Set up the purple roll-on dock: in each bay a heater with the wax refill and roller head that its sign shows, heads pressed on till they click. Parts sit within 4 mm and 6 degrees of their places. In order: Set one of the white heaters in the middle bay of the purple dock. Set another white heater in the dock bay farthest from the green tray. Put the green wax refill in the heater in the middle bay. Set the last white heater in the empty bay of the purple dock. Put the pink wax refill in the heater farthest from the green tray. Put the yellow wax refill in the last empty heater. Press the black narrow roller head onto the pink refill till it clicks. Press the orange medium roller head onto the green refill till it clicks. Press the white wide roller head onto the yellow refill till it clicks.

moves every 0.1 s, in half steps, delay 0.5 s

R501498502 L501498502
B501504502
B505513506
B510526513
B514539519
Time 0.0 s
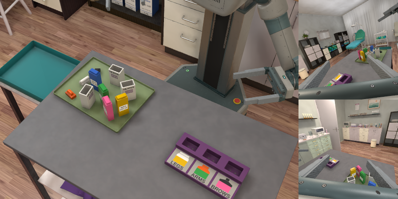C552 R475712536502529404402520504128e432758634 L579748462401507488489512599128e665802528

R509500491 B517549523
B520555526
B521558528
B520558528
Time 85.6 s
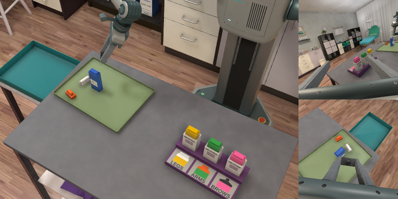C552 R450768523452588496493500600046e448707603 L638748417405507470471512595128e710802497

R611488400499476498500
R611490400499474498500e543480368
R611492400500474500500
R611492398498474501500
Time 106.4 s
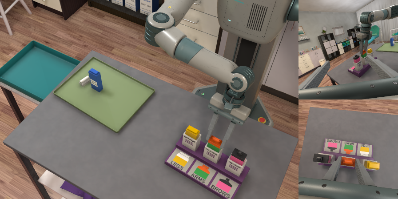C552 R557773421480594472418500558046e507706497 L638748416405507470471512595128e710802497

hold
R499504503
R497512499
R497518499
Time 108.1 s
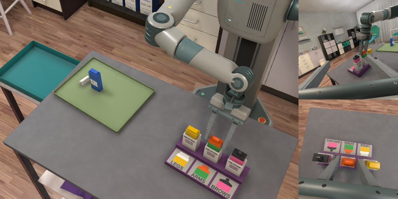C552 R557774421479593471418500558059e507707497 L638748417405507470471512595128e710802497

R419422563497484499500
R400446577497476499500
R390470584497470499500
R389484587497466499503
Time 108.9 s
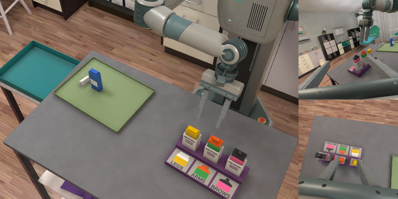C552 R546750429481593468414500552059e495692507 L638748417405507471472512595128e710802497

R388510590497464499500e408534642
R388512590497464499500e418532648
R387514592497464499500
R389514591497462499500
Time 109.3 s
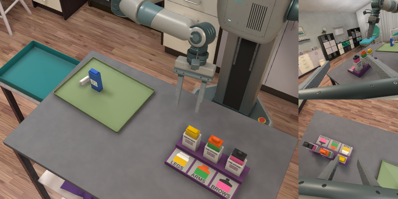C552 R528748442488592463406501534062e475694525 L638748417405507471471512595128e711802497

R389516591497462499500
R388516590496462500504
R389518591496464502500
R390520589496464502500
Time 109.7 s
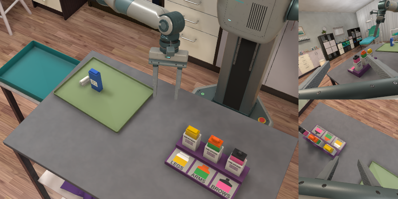C552 R510750456496592460401502514065e459699547 L638748417405507471471512595128e710802497

R390520591496464502500e490526627
R390520589497462499500e497520617
R390522591497462499500
R390522591497462499503
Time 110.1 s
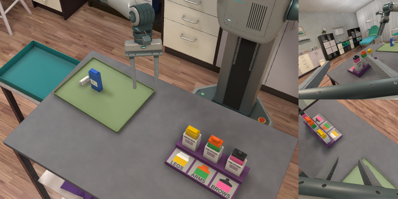C552 R492752470505591459400502494069e450706571 L638748417405507471472512595128e710802497

R390524591496462500500
R390524591496462502500
R390526591496464502500
R390528591496464502500
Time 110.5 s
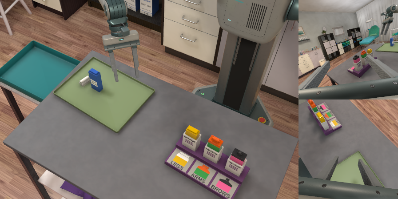C552 R475756483513590459404502474069e448711593 L638748417405507471472512595128e710802497

R393532591496464500500
R394536589496466500500e503504525
R399540584496472502500e503504516
R408544576498480501500
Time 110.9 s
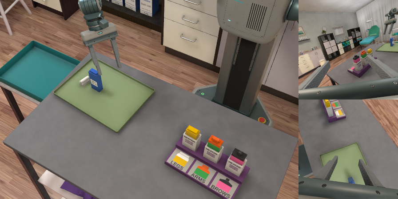C552 R457760497522589461411502454072e449714607 L638748417405507470471512595128e711803496

R429546561501488502500
R449544542501494502500
R474530524
R488516512
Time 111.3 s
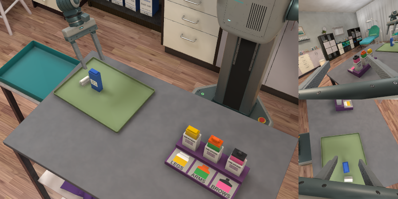C552 R439765511530588464422501438072e450716615 L638748417405507470471512595128e711802496

hold
hold
hold
hold
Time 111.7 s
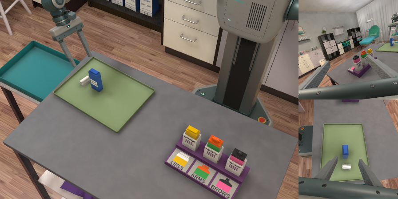C552 R426772521533588466428500431072e450718616 L637748417405507470471512595128e710802497

hold
R504498498
hold
hold
hold
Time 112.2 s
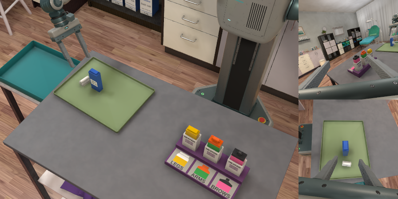C552 R424774523533588466428500431072e450718616 L637748417405507470471512595128e710802497

hold
R503520501
R503546501
R503580501
R503602501
R503616501
R503618501
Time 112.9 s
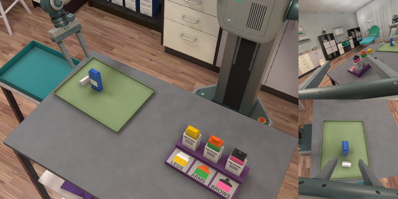C552 R425774523533588466428500431072e450718616 L637748417405507470471512595128e710802497

R501604502
R501584502
R501556502
R503532501
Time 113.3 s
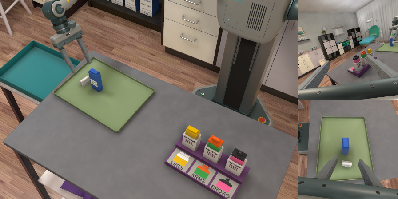C552 R425785522533588466428500431072e450721616 L638748417405507470471512595128e710802497

hold
hold
R501500502
R501498502500500500460
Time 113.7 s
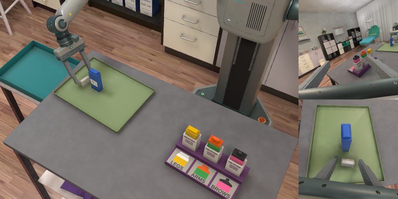C552 R425802522533588466428500431072e450726614 L637748417405507470471512595128e710802497

R501498502500500500460
R503498501500500500460
R503498501500500500490
R503498501500500500490
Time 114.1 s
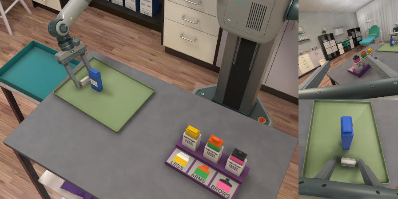C552 R425806522533588466428500431072e450728613 L637748417405507470471512595128e710802497

R503498501500500500490
hold
hold
hold
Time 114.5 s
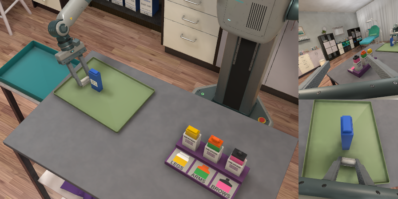C552 R425807522533588466428500431046e450728613 L637748417405507470471512595128e710802497

hold
R501476502
R501452502
R500416500
R503388501e498460510
R504368500
R507360497
R527366483500504500500
R549380463500512500500
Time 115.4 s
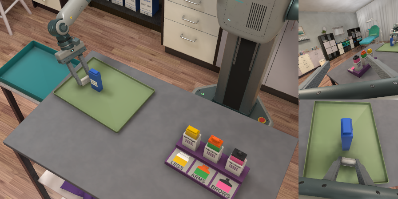C552 R425804522533588466428500431046e450727614 L637748417405507470471512595128e710802497

R575402444500522500500
R592422429500530500500
R603442419499536498500
R608454415497540499500
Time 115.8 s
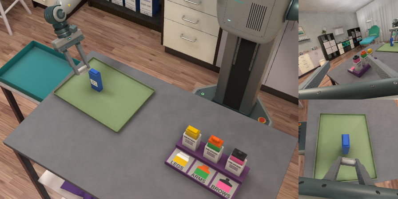C552 R425783522533588466428500431046e450720616 L638748417405507470471512595128e711803496

R609462414497542499500
R611468413497542499500
R613472412499542498500e491484444
R613476412499542498500
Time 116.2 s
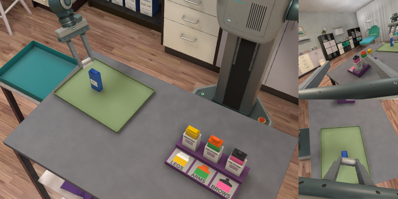C552 R434769515529589463421500438046e450717617 L637748417405507470471512595128e711803496

R613480412499542498500
R614482414497542499500
R614484414497544499500
R614486414497544499500
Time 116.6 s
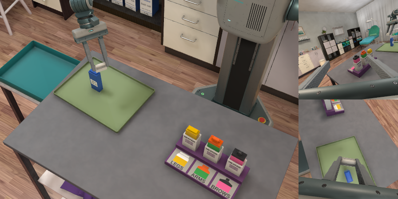C552 R451763501519588458410499457046e449716613 L638748417405507470471512595128e711803496

R614488414500544500500e507480357
R612488415500542500500e516474348
R611488413500542500500e529472335
R612490415497542499500e543474331
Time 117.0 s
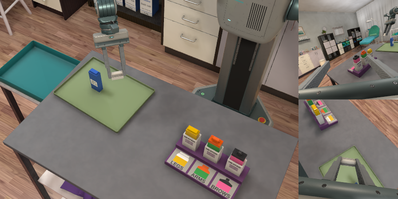C552 R469759487510588454402500479046e448713601 L638748417405507470471512595128e711802497

R612494415497544499500e553474330
R612492415497544499500e568474327
R613494417498542501500
R611498418498542501500
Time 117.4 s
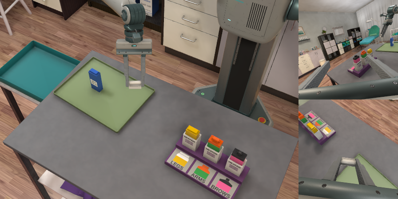C552 R487758473498588453400500503046e449710579 L638748417405507470471512595128e710802497

R612502419498542501500
R612506419498540501500
R608512424500534500500
R599520430500524500500
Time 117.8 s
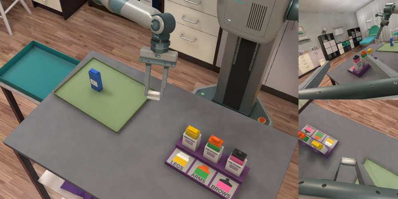C552 R504757459488588455403500526046e456706553 L638748417405507470471512595128e710802497

R576528446497516499500
R553532463e554514450
R529526482e531514472
Re515506486
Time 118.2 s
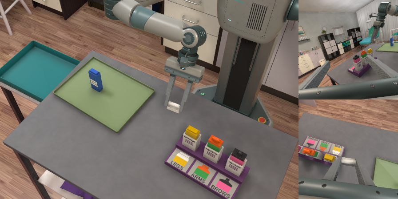C552 R522757446477588459412499547046e472703527 L638748416405507470471512595128e710802497

hold
R501500502
hold
hold
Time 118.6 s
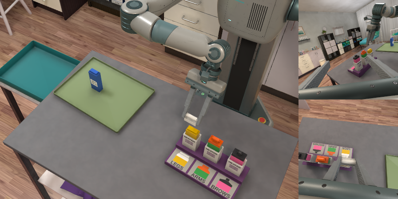C552 R536761436472588462418499557046e486705512 L638748416405507470471512595128e710802497

hold
hold
R496498506
hold
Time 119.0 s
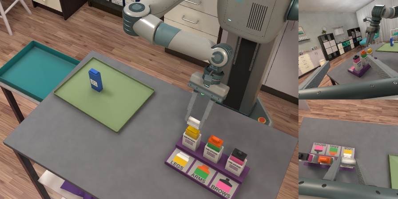C552 R538763434473588461418500557046e487706510 L638748417405507470471512595128e710802497

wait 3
R499512503
R499526503502500499500
R499536503
R499538503
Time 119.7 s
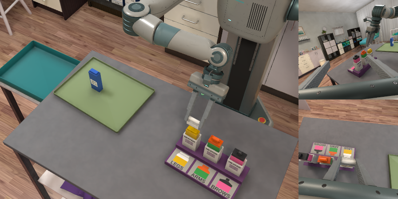C552 R537763435473588461418500557046e487706511 L638748417405507470471512595128e710802497

R501532502
R501524502
R501518502
R499516503
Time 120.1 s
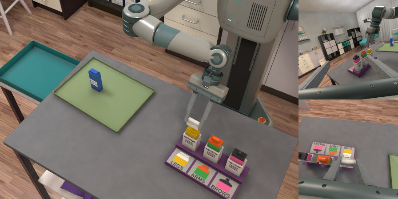C552 R537766435473588461418500557046e487707511 L638748417405507470471512595128e710802497

R499520503
R499524503502500499500
R500526504504500498500
R501532506505500497500
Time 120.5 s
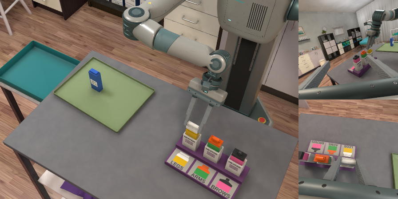C552 R538771435473588462418500557046e487711510 L638748416405507470471512595128e710802497

R500538504507500497500
R500544504
R498546505
hold
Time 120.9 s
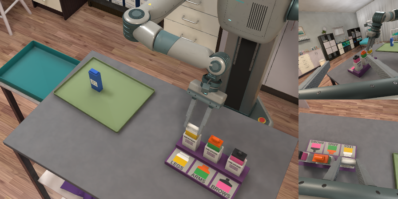C552 R538773434473588461418500558046e487712510 L638748417405507470471512595128e710802497

hold
R498524505505500497500
R497506504502500499500
R497492504
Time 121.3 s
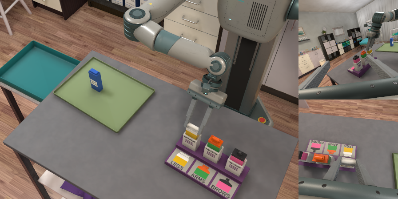C552 R538773434473588461418500558046e487713510 L638748417405507470471512595128e710802497

R497480504
R496474502
R496468502
R498474501
hold
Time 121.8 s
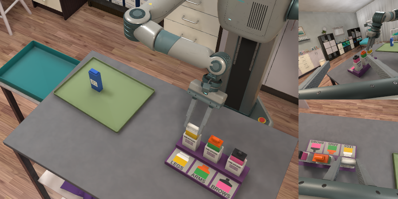C552 R538773435473588461418500558046e487713510 L638748417405507470471512595128e710802497

hold
hold
hold
R500496504499500503500
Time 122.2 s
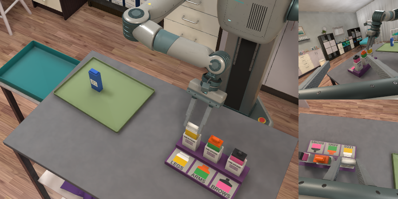C552 R537771434473589462418500558046e487711510 L638748416405507470471512595128e711802497

hold
hold
R500504504e500498500
R502512508e500500500
